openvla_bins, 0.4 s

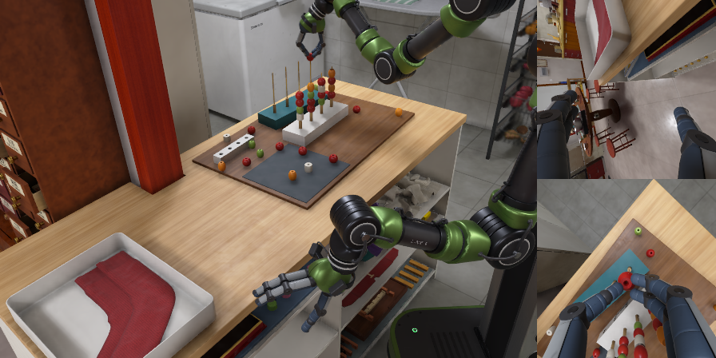R 153 -463 1811, 0 70 72, 100 -7 7, 9, tips 0 -13 145, 12 14 146, -12 11 146. L 34 259 970, -74 64 20, 63 55 55, 126, tips 0 75 145, 12 -74 147, -12 -74 147. Base. Camera 861, -6 -83 -56

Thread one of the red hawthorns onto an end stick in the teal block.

128 134 132 128 128 128 0 128 128 128 128 128 128 128 128 128 128 128 128 128 128 128 255 128 128 128 128 128 128 128 128 128 128 128 128
